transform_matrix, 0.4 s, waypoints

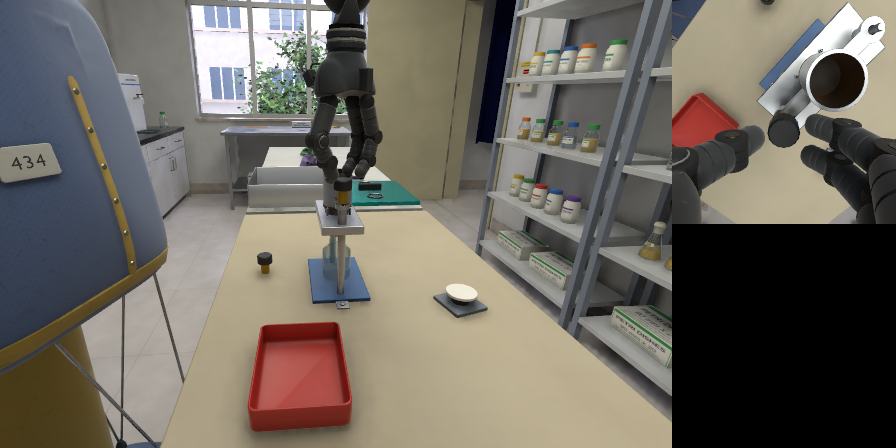R 507 190 251, 0 0 -100, 50 86 0, 34, tips 0 -29 176, 15 28 178, -15 27 178. Base. Camera 626 -398 368, -20 92 -34, 97 22 2
matrix: -0.863 0.505 0.004 0.507 0.505 0.863 0.002 0.190 -0.003 0.003 -1.000 0.251; gripper: 0.034; thumb: 0.000 -0.029 0.176; index: 0.015 0.028 0.178; middle: -0.015 0.027 0.178
base: 0.000 0.000 0.000

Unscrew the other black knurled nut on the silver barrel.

matrix: -0.840 0.542 0.003 0.508 0.542 0.840 0.002 0.189 -0.001 0.004 -1.000 0.251; thumb: 0.000 -0.028 0.176; middle: -0.015 0.027 0.177
